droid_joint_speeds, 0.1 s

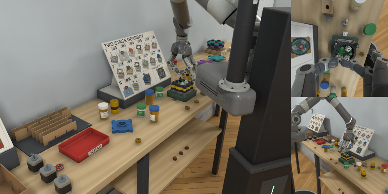R joints -43 52 -52 109 40 57 90, 569 24 135, -2 0 -100, -80 -59 2, 6, tips 0 -16 158, 30 96 176, 0 13 160, -30 95 176. Torso joints 894. Base. Camera -662 644 647, 85 -29 -44, -32 -95 1

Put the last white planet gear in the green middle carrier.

[0.01, 0.00, 0.00, -0.01, 0.00, 0.00, 0.00, 1.00, 0.000, 0.000, 0.000, 0.000, 0.000, 0.000, 0.000, 0.000, 0.000, 0.000, 0.000, 0.000, 0.000, 0.000, 0.000, 0.00]
